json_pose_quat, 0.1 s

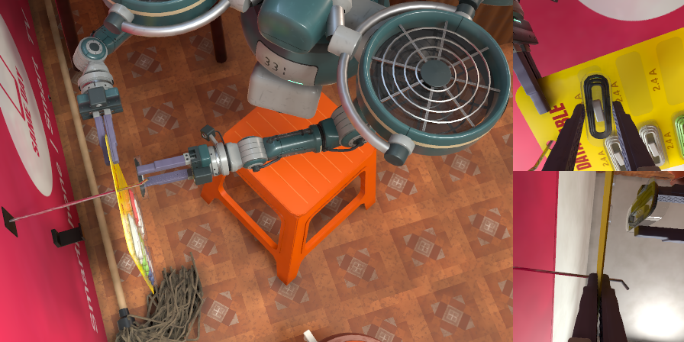R 413 -228 822, 74 67 -5, -67 74 -2, 2. L 391 -181 730, 67 -74 3, 17 12 -98, 36. Camera 739 230 2045, -33 -15 -93, -46 89 2
{"right": {"position": [0.413, -0.228, 0.822], "rotation": [0.647, -0.266, 0.672, 0.242], "gripper": 0.002}, "left": {"position": [0.391, -0.181, 0.730], "rotation": [0.325, -0.181, 0.673, -0.639], "gripper": 0.036}}

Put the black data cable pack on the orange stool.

{"right": {"rotation": [0.647, -0.266, 0.673, 0.242], "gripper": 0.001}, "left": {"position": [0.387, -0.177, 0.726], "rotation": [0.320, -0.184, 0.680, -0.633], "gripper": 0.000}}
